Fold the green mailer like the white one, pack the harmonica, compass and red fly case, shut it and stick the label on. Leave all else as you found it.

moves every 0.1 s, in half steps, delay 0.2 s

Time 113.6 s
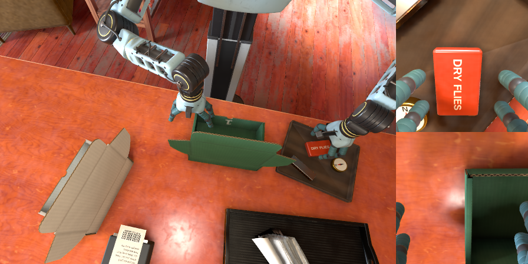C568 R498656328500600499599500485112t519434631i519566631m481566631r481434631e442618378 L614677312499600500489499599072t519544631i519456631m481456632r481544632e652594373

hold
hold
L499498503
hold
R472500504e477484507 Lt500489500i500511500m500510500r500489500
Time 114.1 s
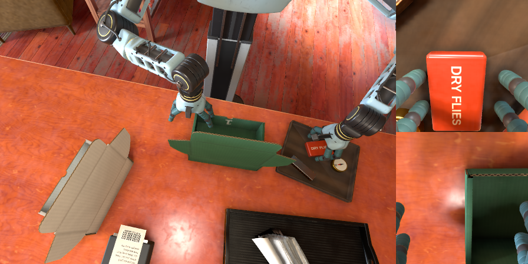C568 R498656328500600499599500485112t519434631i519566631m481566631r481434631e442618378 L614682312500600500489500599072t519544631i519456631m481456632r481544632e651596373

R426500512e442470528
R409500516e432468538 Lt500490499i500511499m500510499r500489499
R431498513 Lt500497499i500504499m500504499r500496499
Lt500493499i500511498m500511498r500490498
Lt500488498i500518497m500518497r500483497
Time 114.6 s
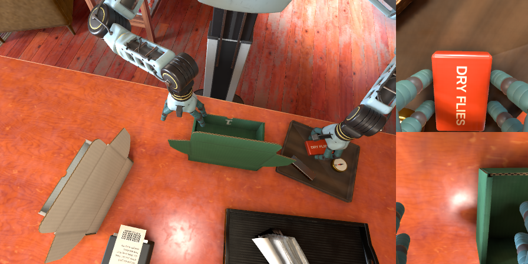C568 R487656329500600499599500485112t519434631i519566631m481566631r481434631e433614384 L614682312500600500489500599052t519534631i519465631m481465631r481534631e651596373

Lt500486498i500521496m500520496r500480496
Li500520496
hold
Lt500488498i500519496r500482496
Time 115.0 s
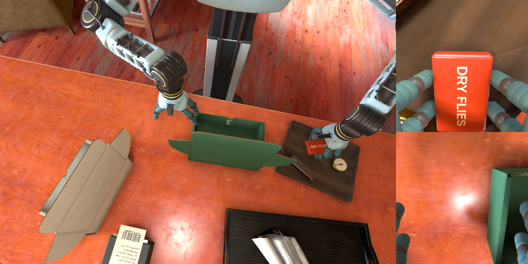C568 R485656329500600499599500485112t519434631i519566631m481566631r481434631e432613384 L614682312500600500489500599049t519533631i519467631m481467631r481532631e651596373

L499490503i500518496m500518496r500483496
L499480503
L499454503t500489498i500517497m500517497r500484497
L496418501
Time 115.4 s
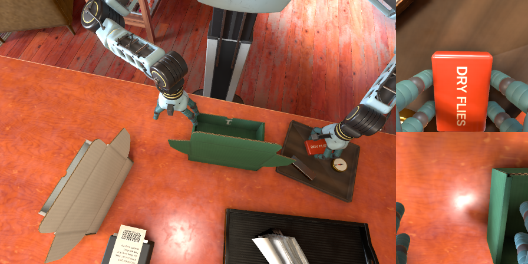C568 R485656329500600499599500485112t519434631i519566631m481566631r481434631e432613384 L614681312500600500489500599049t519532631i519467631m481467631r481532631e651596373

L482400503500510500500
L459406504500526500500
L428432505500544500500
L401458504500562500500e472510456
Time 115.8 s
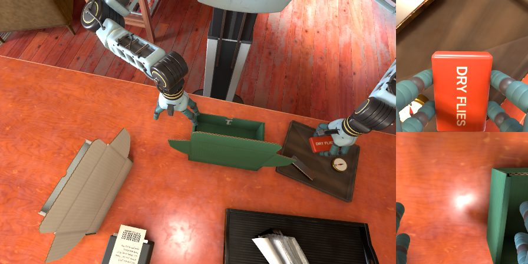C568 R485656329500600500599500485112t519434631i519566631m481566631r481434631e432613384 L614670312500600500490500599050t519532631i519467631m481466631r481532631e653592374

L382476503502572499500
L373486504500578500500
L372488506500580500500
L371488509500582500500
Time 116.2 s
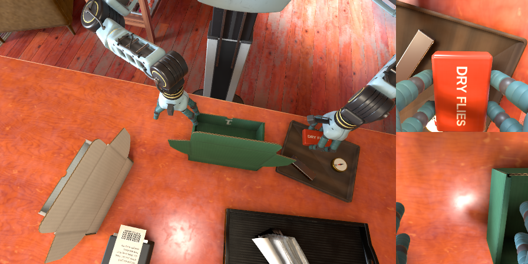C568 R485656329500600499599500485112t519434631i519566631m481566631r481434631e432613384 L597661312500600500527500596050t519532631i519467631m481466631r481532631e648594366

L371486509500582500500
L370488507500582500500
L372488506500580500500e413514437
L372488506499580503500e410506440
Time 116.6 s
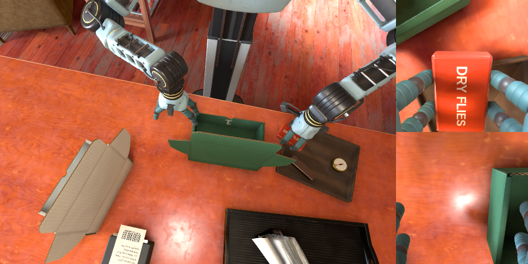C568 R485656329500600499599500485112t519434631i519566631m481566631r481434631e432613384 L578660313500600500564500577050t519532631i519467631m481466631r481532631e639598358

L374488505499580503500
L374486505499580503500
L378492506500578500500
L387502506500572500500
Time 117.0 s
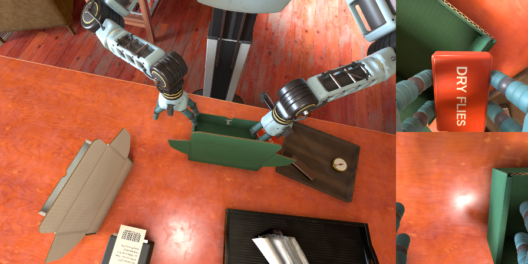C568 R485656329500600499599500485112t519434631i519566631m481566631r481434631e432613384 L553658314500600500594500533050t519532631i519467631m481466631r481532631e620600346

L406526506498560501500
L432554504499544503500
L459586504499526503500
L482610503
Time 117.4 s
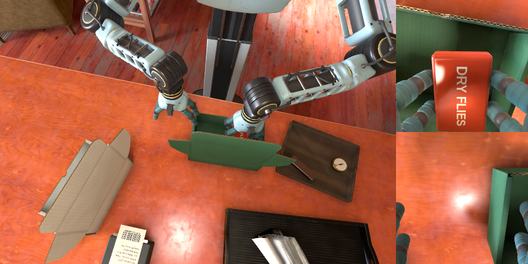C568 R485656329500600499599500485112t519434631i519566631m481566631r481434631e432613384 L534659314501600500600499493050t519532631i519467631m481466631r481532631e605601342

L497610503498504501500
L503588503e483528512
L505556503
hold
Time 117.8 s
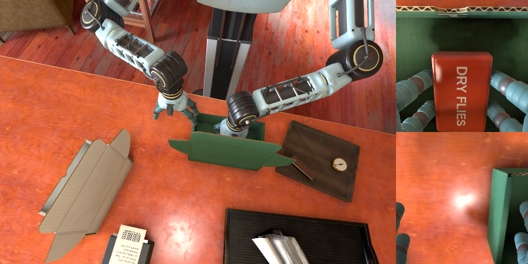C568 R485656329500600499599500485112t519434631i519566631m481566631r481434631e432613384 L530677314500600500599500484050t519532631i519467631m481466631r481532631e600608344

R501500504
hold
hold
hold
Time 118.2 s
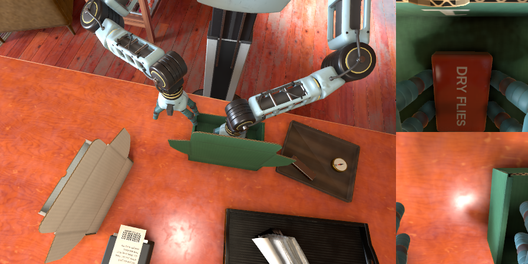C568 R485656329500600499599500485112t519434631i519566631m481566631r481434631e432613384 L531682314500600500599500484050t519532631i519467631m481466631r481532631e599609344

hold
hold
R502498499 L503498501
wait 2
R501500502
hold
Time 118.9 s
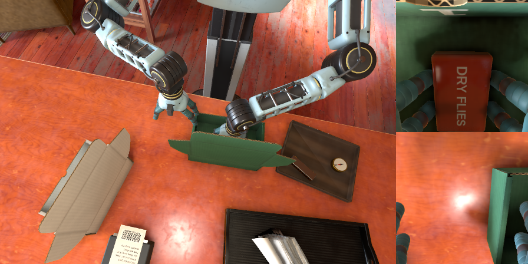C568 R485656329500600499599500485112t519434631i519566631m481566631r481434631e432613384 L531682314500600500599500485050t519532631i519467631m481466631r481532631e600609344

hold
L502500506t500495499i500509499m500508499r500492499
L502498508t500499500i500499500m500499500r500499500
L503496510t500502500i500498500m500498500r500502500
L503486510t500504500i500496500m500496500r500504500
L502448508t500509500i500493500m500493500r500509500
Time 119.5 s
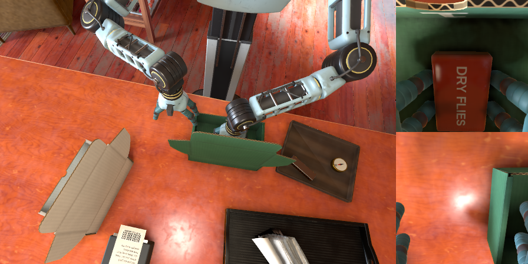C568 R485656329500600499599500485112t519434631i519566631m481566631r481434631e432613384 L531682315500600500599500485053t519534631i519464631m481464631r481533631e600609344

L502404506
L506376506500498500500t500504500i500496500m500496500r500505500
L513372509500496500500t500501500m500499500
L536392508502486499500
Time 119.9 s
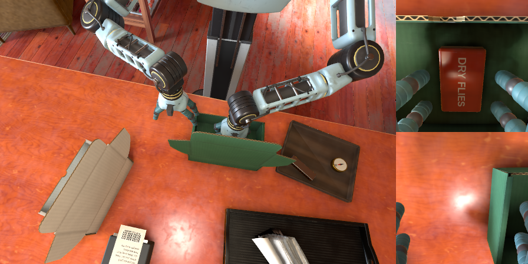C568 R485656329500600499599500485112t519434631i519566631m481566631r481434631e432613384 L531669316500600499599500485067t519542631i519459631m481458631r481541631e603604343

L564420503502476499500
L598452499502464499500e584476516
L623478498502454499500e604482531
L639492497502448499500
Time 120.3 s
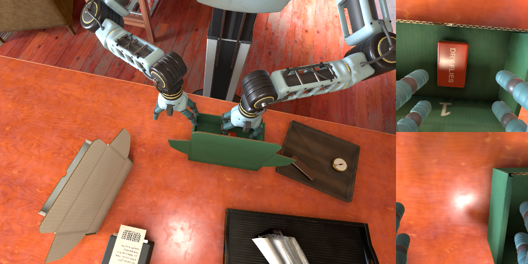C568 R485656329501600499599499485112t519434631i519566631m481566631r481434631e432613384 L538655316500600499600500494067t519542631i519459631m481458631r481541631e609600342

L645498495502446499500
L644502491502444499500
L640504484499444498500
L628510469501444497500
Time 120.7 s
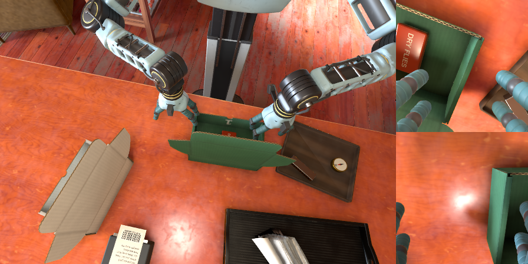C568 R485656329500600499599500485112t519434631i519566631m481566631r481434631e432613384 L564653315499600500596501527067t519542631i519459631m481458631r481541631e632597351

L616516448499446498500
L600526425499446498500
L586530413499448498500
L559524434499462498500
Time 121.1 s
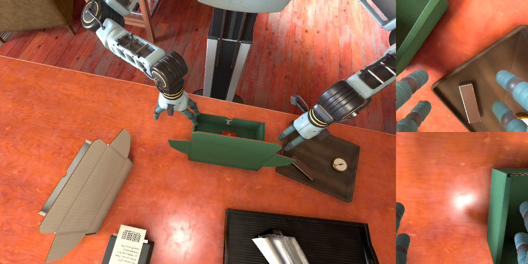C568 R485656329500600499599500485112t519434631i519566631m481566631r481434631e432613384 L584656307499600500583501556067t519542631i519459631m481458631r481541631e641595358

hold
hold
hold
hold
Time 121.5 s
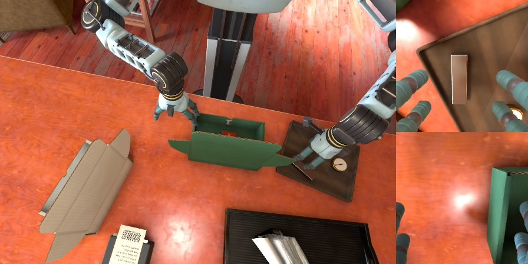C568 R485656329500600499599500485112t519434631i519566631m481566631r481434631e432613384 L591659298500600500572500569067t519542631i519459631m481458631r481541631e640596358

hold
hold
hold
L496500501
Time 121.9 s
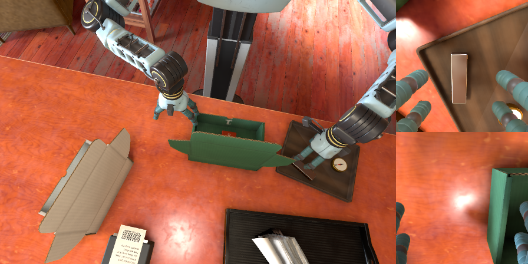C568 R485656329500600499599500485112t519434631i519566631m481566631r481434631e432613384 L591659298500600500572500569067t519542631i519459631m481458631r481541631e640596358

hold
hold
hold
hold
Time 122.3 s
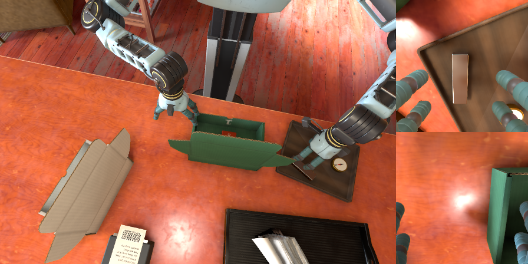C568 R485656329500600499599500485112t519434631i519566631m481566631r481434631e432613384 L591659298500600500572500569067t519542631i519459631m481458631r481541631e639596357

L517532486t500488500i500512500m500512500r500488500
L530564474e485514492
L532576473t500489500i500511500m500511500r500489500
L522568483t500496499i500506499m500506499r500494499
L511554495t500498500i500503500m500503500r500497500
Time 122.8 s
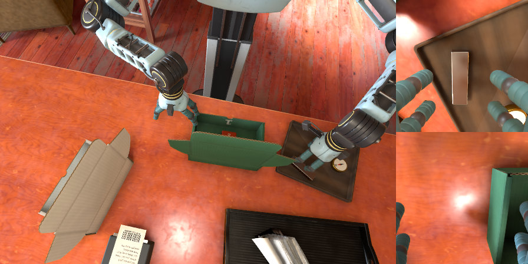C568 R485656329500600499599500485112t519434631i519566631m481566631r481434631e432613384 L594665295500600500572500569048t519531631i519468631m481467631r481532631e638598357

L504546501t500495500i500508499m500508499r500492499
L499538503t500500501i500501500m500501500r500499500
L499534503i500499500m500499500r500501500
L499532503t500502500
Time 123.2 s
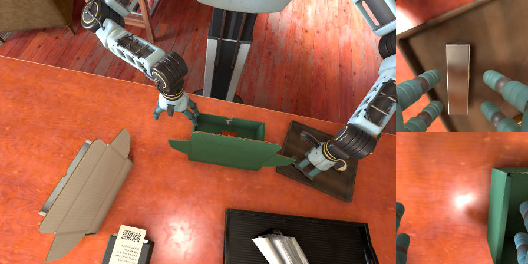C568 R485656329500600499599500485112t519434631i519566631m481566631r481434631e432613384 L596675294500600500572500569036t519527631i519474631m481474631r481526631e636601356

L501528502
L499520503
hold
hold
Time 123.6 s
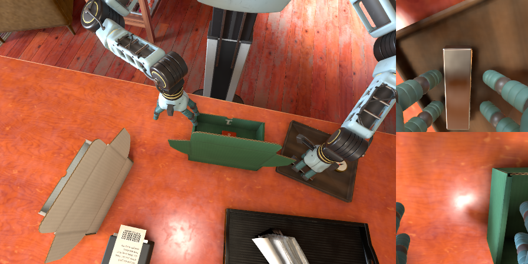C568 R485656329500600499599500485112t519434631i519566631m481566631r481434631e432613384 L596681294500600500572500569040t519528631i519472631m481472631r481528631e634603356

hold
hold
L501498502
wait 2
L501496502
hold
L501498502
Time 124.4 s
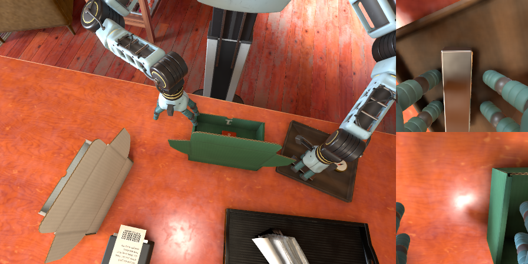C568 R485656329500600499599500485112t519434631i519566631m481566631r481434631e432613384 L596681294500600500572500569040t519528631i519472631m481472631r481528631e634603356

hold
hold
R452498508 Lt500490500i500510500m500510500r500490500
R412500515 Lt500496499i500505499m500506499r500495499
R415500516 Lt500497500i500503500m500504500r500497500
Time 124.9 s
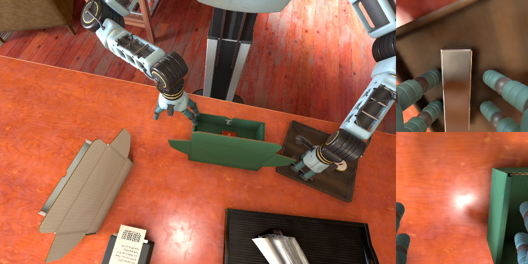C568 R484656329500600499599500485112t519434631i519566631m481566631r481434631e431613385 L596682293500600500572500569037t519526631i519473631m481473631r481526631e634603356

R447500512 L497496505500500500500t500495500i500505500m500505500r500496500
R481498506 Lt500496501i500504501
Lt500496500i500504500
Lt500497499i500505499m500505499r500495499
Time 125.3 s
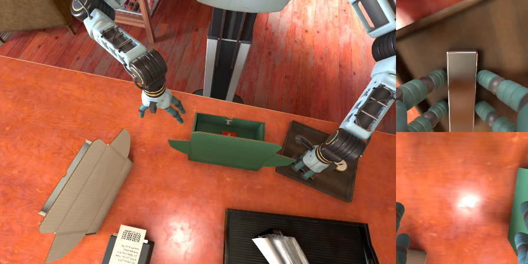C568 R473656331501600499599499485112t519434631i519566631m481566631r481434631e425610391 L596681294500600500572500569026t519521631i519478631m481479631r481522631e635603356

L503498501t500492497i500513496m500513496r500488496
L501488502t500488495i500520492m500520492r500481493
L499472503
L497434503
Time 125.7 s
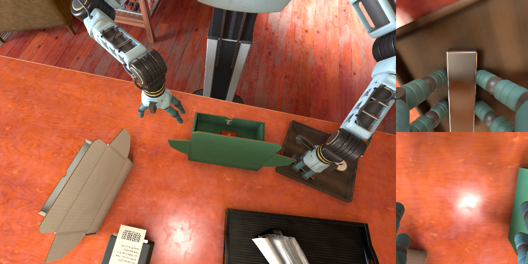C568 R473656331500600499599500485112t519434631i519566631m481566631r481434631e425610391 L596681294500600500572500569023t519519631i519480631m481480631r481520631e635603356

L494402508500502500500i500518493m500518493
L481394527500510500500
L463408549500518500500
L440430571500528500500e516476505
